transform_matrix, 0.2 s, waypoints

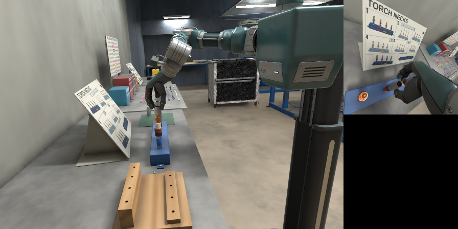R 476 -121 982, 0 3 -100, 73 -69 -2, 29, tips 14 23 124, 24 67 125, 6 68 125, -10 42 58, -22 41 52. Base. Camera 471 667 1180, -6 -96 -29, -100 8 -5
matrix: 0.688 0.726 0.002 0.476 0.725 -0.688 0.030 -0.121 0.023 -0.019 -1.000 0.982; gripper: 0.029; thumb: 0.014 0.023 0.124; index: 0.024 0.067 0.125; middle: 0.006 0.068 0.125; ring: -0.010 0.042 0.058; little: -0.022 0.041 0.052
base: 0.000 0.000 0.000

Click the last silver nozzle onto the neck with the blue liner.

matrix: 0.684 0.730 0.008 0.476 0.729 -0.684 0.027 -0.131 0.025 -0.013 -1.000 1.000; gripper: 0.034; thumb: 0.015 0.021 0.124; index: 0.024 0.071 0.125; middle: 0.006 0.071 0.125; ring: -0.010 0.041 0.063; little: -0.021 0.039 0.058
base: 0.001 0.000 0.000
